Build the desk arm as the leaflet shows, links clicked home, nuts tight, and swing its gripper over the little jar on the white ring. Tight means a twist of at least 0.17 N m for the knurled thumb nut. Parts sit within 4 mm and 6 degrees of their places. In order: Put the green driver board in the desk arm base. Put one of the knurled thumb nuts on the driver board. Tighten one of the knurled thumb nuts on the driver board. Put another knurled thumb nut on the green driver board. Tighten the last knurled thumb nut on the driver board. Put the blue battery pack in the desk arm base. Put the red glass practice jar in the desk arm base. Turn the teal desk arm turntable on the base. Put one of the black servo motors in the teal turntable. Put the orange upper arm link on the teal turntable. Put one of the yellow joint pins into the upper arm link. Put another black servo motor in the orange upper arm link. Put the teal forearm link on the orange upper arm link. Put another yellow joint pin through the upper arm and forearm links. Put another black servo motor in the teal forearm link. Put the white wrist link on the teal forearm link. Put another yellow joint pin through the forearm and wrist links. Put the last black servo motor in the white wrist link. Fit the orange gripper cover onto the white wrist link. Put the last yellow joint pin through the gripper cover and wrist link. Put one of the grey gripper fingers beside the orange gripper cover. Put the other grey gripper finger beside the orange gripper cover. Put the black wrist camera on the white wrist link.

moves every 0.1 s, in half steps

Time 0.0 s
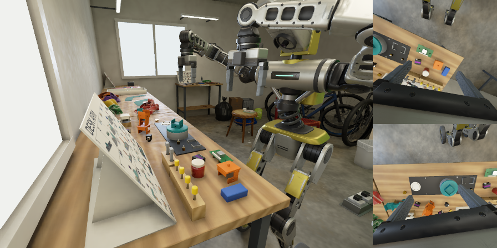C518 R500519487500600501554500416110e541478545 L546520392500600500554500416110e601478348

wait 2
R500500503500502500500
R499502508500506500500
R501502514500510500500e507506509
R499502518500514500500e513504513
R500504523498518501500e511510514
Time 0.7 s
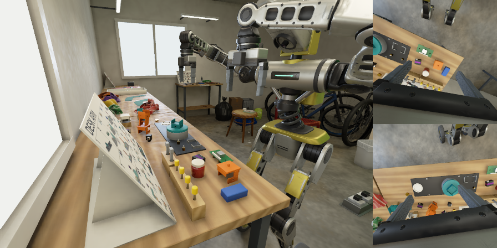C518 R500520490500600500548500412110e542479546 L546520392500600500554500416110e601478348

R501508524498522501500e513514517
R502510529500524500500e513516517
R502510529499526498500e515518519
R504514528498528497500e513522520
R504518528498528497500e513526520
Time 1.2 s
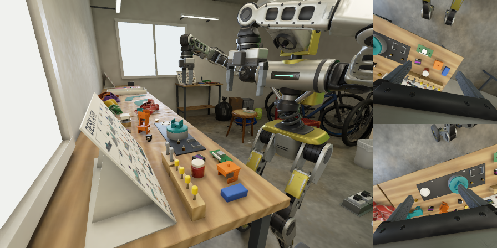C518 R501522497500600499529498404110e546484551 L546520392500600500554500416110e601478348

R504520525499528498500e512530519
R508520519498530497500e511530517
R507522515498530497500e507534515
R506526511498528497500e501538512
R506528505496528495500e498538507
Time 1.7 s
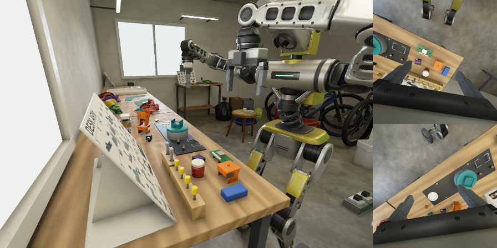C518 R502528502502600495499495400110e548494556 L546520392500600500554500416110e601478348

R506526498498526494500e496534505
R507524492499524496500e490534500
R506522488500522497500e489532499
R504518482500520497500e484530495
R502516480500518497500e479528493
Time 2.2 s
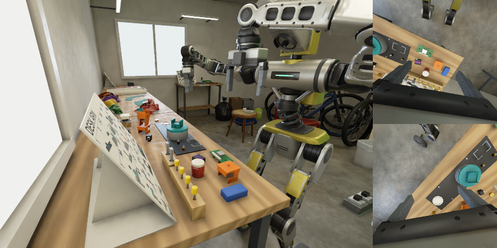C518 R504535500504600493476495403110e546503556 L546520392500600500554500416110e601478348

R501514479502516499500e481522489
R501510479503514500500
R501508479504514499500
R500506480504512502500
R499504483505510504500e486506488
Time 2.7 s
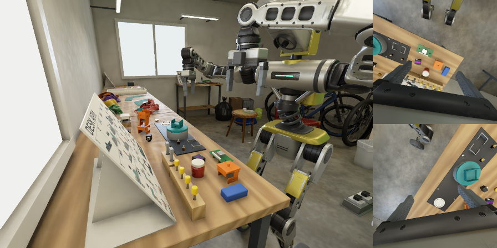C518 R504537495504600495464497407110e540507552 L546520392500600500554500416110e601478348

R501500484504510502500e483504488
R501500484504508502500e487498490 Le500498500
R500500487502506503500e491498492
R500498490504506505500e492496493 Le501500502
R499500493504506502500
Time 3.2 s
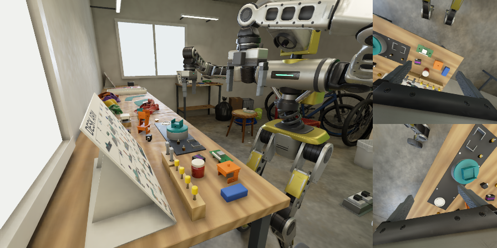C518 R504538491501600499457499410110e537507550 L546520392500600500554500416110e601477348

R498498494
hold
hold
L497498502500484500500
L492500506500464500500
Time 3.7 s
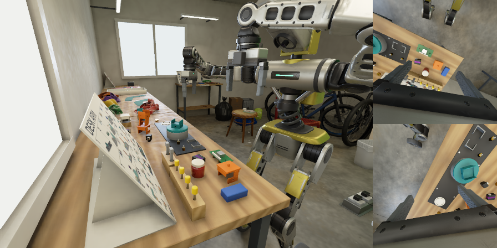C518 R504537490500600500455500411110e536507549 L545520392500600500558500419110e601477349

L486520511500444500500
L481542512500430500460
L483554511500418500460
L485558509500412500460
L486558511500410500467
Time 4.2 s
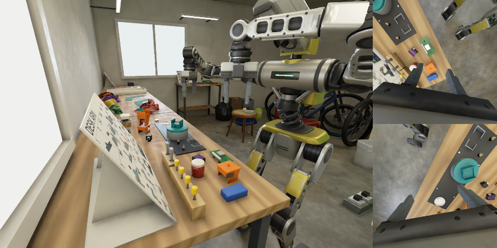C518 R504537490500600500455500411110e536507549 L541531395500600500596500473056e598478351

L486556511500410500500e489502511
L487554510500410500500
L486552508501408502500
L486554508501408502500
L488554507500408500500
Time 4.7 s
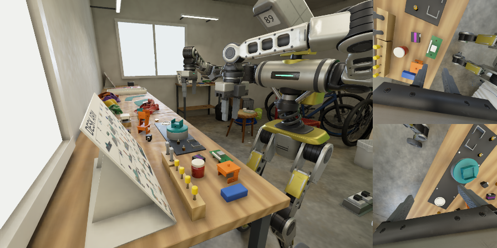C518 R504537490500600500455500411110e536508549 L538544398500600500587500549037e594480354

L489554509500410500500
L487556510498410501500e482504522
L486558508498408501500e480506523
L486558508500410500500e479512522
L489564509500412500500
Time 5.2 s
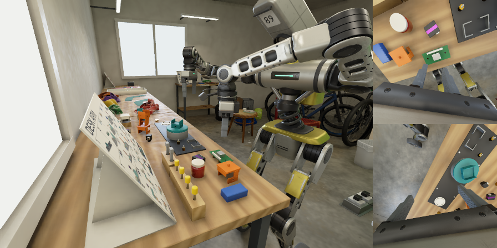C518 R504537490500600500455500411110e536508549 L534560400500600500520500598037e588483360

L491566507500418500500
L492558503501440502500
L498548501501462502500
L500526500498482501500
L500508500
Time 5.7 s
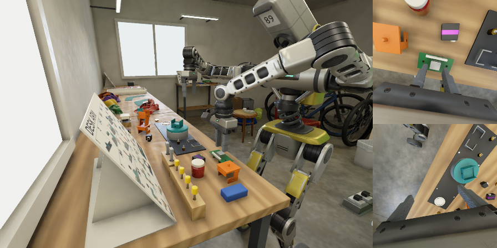C518 R504537490500600500455500411110e536508549 L532576401500600500464500593037e584488363

L498500501500500500500
L500500500
hold
hold
L500516500
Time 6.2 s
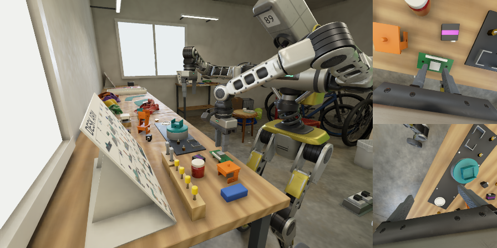C518 R504537490500600500455500411110e536508549 L532576401500600500463500593037e584488363

L502530499
L502534499
L502528499
L501516502
hold
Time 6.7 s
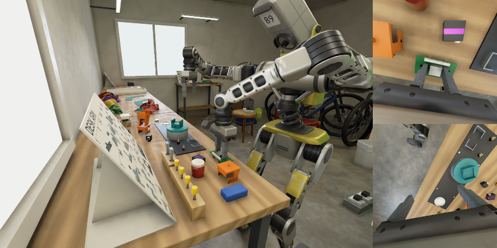C518 R504537490500600500455500411110e536508549 L533583401500600500463500593037e583492363

L500500500
L500500500500500500464
hold
hold
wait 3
L500478500
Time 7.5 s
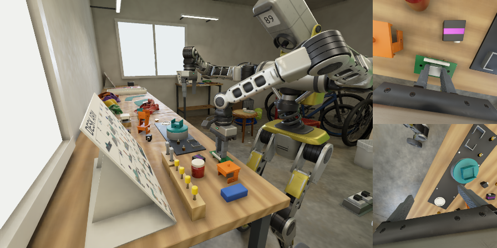C518 R504537490500600500455500411110e536508549 L533583401500600500463500593027e583492363

L500452500
L500426500
L500412500
L499408498
L500416500
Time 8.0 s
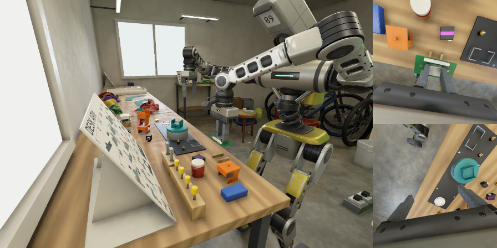C518 R504537490500600500455500411110e536508549 L532563401500600500464500593027e587482362

L500442500
L500470500
L500488500
hold
hold
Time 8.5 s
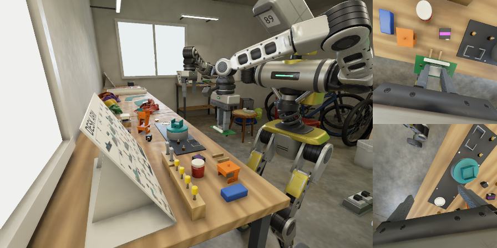C518 R504537490500600500455500411110e536508549 L533555401500600500463500593027e589478362

hold
B500500498
B500500490
B500500479
R500500503 B500500469
B500500459
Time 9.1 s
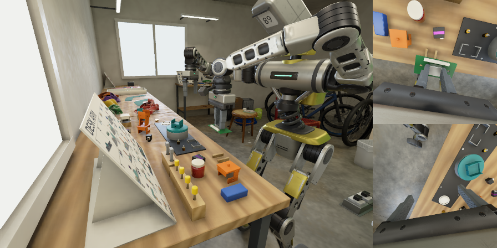C518 R506537497500600500450500414110e542508554 L530555407500600500469500595027e584478364

R501500502 L498500501 B500500450
R501500502 B500500442
B500500435
L501500502 B500500429
R501500502 B500500425
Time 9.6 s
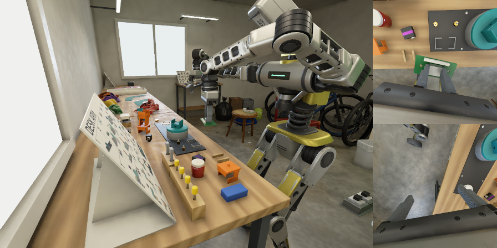C518 R519537523500600500431500427110e567508571 L522555430500600500491500600027e565479376

B500500422
B500500421
B500500422
R500500500501502502500 B500500424
B500500427
